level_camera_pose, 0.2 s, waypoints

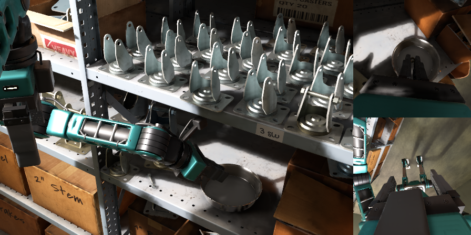R -215 336 463, 0 100 0, 23 0 -97, 94. L 107 617 701, 74 62 26, 34 -1 -94, 12. Camera 684, 0 55 84, 100 -1 0
R446584366500600500523500403094 L527654425574562526534499406012

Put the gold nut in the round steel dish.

L527655425573564525531501405008
